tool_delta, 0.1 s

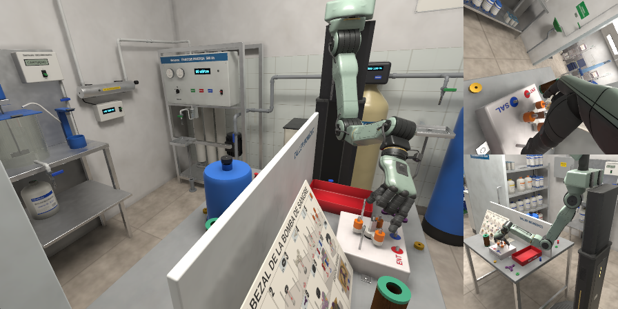R 428 445 565, -36 93 2, -12 -2 -99, 83, tips 19 -13 147, 20 125 148, 8 52 89, -13 48 79. Base. Camera 576, -2 38 92, 100 5 0

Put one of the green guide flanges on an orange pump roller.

R494501492500500500497t500504501i500499500m500501499r500500500 B500500500
